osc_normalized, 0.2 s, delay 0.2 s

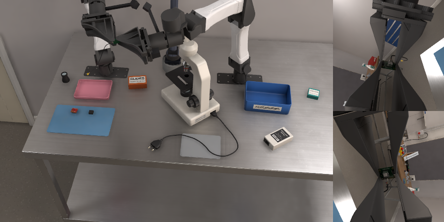R 344 -163 401, 91 22 -35, 37 -4 93, 24. L 342 -140 403, 30 -94 -15, -36 3 -93, 24. Camera 1343 130 1176, -67 -8 -74, -10 99 -2

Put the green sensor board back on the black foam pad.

[0.000, 0.000, 0.000, 0.000, 0.000, 0.000, 0.45, 0.000, 0.000, 0.000, 0.000, 0.000, 0.000, -0.12]
